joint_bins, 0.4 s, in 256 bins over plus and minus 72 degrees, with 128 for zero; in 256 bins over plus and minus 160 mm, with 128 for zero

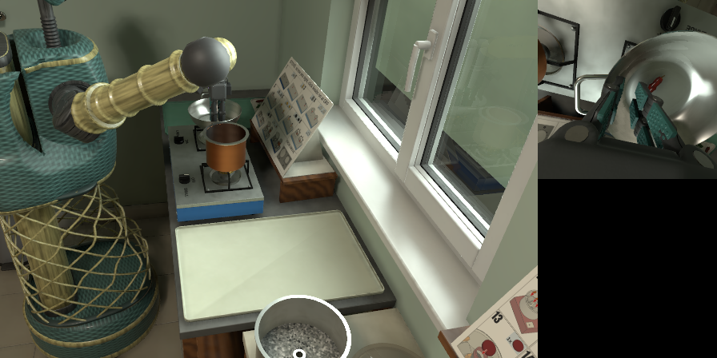R joints 139 47 50 132 -67 -69 84, 533 -167 206, 1 0 -100, 25 97 1, 20. Torso joints 556. Base. Camera -42 -1590 1006, 40 72 -57, 89 -46 5

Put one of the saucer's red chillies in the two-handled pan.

129 131 127 129 127 127 126 47 128 128 128 128
